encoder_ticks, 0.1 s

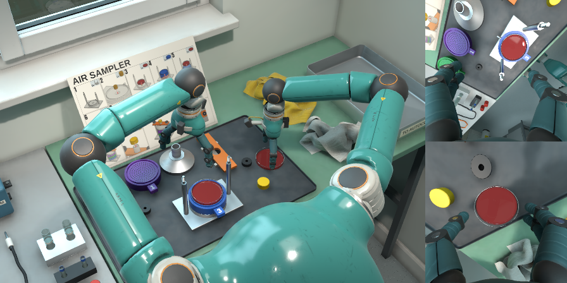R joints 100 84 -84 108 96 -76 77, 479 -310 44, -1 0 -100, 86 -51 -1, 98, tips 0 -58 145, 12 57 146, -12 57 146. L joints 130 40 -77 93 -73 95 -69, 457 -14 218, 7 5 -100, -87 -49 -9, 117, tips 0 67 145, 12 -67 147, -12 -66 147. Torso joints 416. Base. Camera -433 431 1222, 62 -36 -70, -52 -85 -1
3190,3000,1096,3275,3142,1178,2919,98,0,-58,145,12,57,146,-12,57,146,3528,2500,1169,3106,1217,3125,1266,117,0,67,145,12,-67,147,-12,-66,147,416,0,0,2048

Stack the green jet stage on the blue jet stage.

3193,3002,1097,3276,3142,1176,2920,98,0,-57,146,12,57,147,-12,57,146,3508,2608,1164,3214,1131,3045,1263,119,0,69,145,12,-68,146,-12,-68,147,415,0,0,2048
